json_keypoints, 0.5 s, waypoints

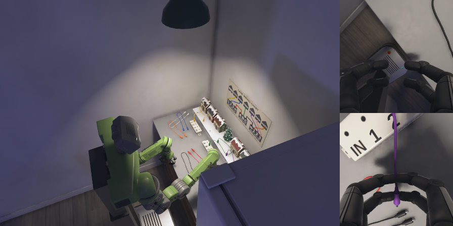R 562 -25 36, 1 0 -100, -53 -85 -1, 0, tips 18 -5 129, 18 4 129, -18 11 129, -18 -11 129. L 302 190 52, 0 0 -100, 77 -64 -1, 25, tips 18 20 131, 18 -21 131, -18 -21 131, -18 21 130. Base. Camera 81 -713 1532, 20 67 -71, 93 -35 -7
{"right": {"points": [561.0, -25.3, 155.7, 567.8, -16.8, 35.8, 557.2, -33.7, 35.6], "thumb": [17.7, -5.1, 129.2], "index": [18.4, 4.1, 129.2], "middle": [-18.4, 11.0, 129.0], "ring": [-18.4, -10.7, 129.1]}, "left": {"points": [303.0, 189.2, 172.1, 319.7, 175.5, 52.0, 285.2, 204.0, 52.3], "thumb": [18.1, 20.2, 130.5], "index": [18.4, -20.5, 130.7], "middle": [-18.4, -20.7, 130.5], "ring": [-18.4, 20.8, 130.3]}, "base": [0.0, 0.0, 0.000]}

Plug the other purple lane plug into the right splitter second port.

{"right": {"points": [566.3, -20.5, 251.8, 609.4, -34.2, 140.2, 599.3, -51.5, 140.2], "thumb": [18.2, 11.4, 115.7], "index": [18.4, -22.1, 106.9], "middle": [-18.4, -15.6, 109.8], "ring": [-18.4, 16.3, 108.9]}, "left": {"points": [302.8, 189.2, 172.2, 319.7, 175.2, 52.1, 284.9, 204.1, 52.3], "index": [18.4, -20.7, 130.8], "middle": [-18.4, -21.1, 130.4], "ring": [-18.4, 21.1, 130.2]}}
